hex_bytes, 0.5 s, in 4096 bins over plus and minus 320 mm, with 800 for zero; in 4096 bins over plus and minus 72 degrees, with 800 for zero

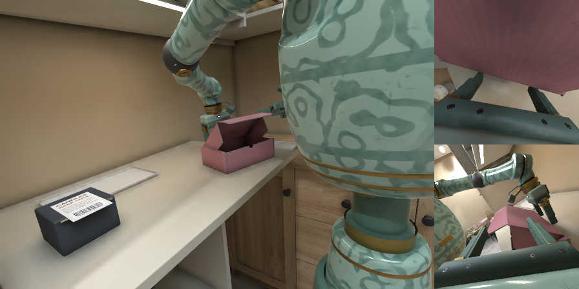R 184 106 878, -82 0 -57, -55 30 78, 84. L -9 214 890, 10 99 11, -80 14 -58, 96. Base. Camera 1145, -2 25 97, 100 10 0

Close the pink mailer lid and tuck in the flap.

7E380198C80C7FD81147B8077D17FD80080380E205800800800
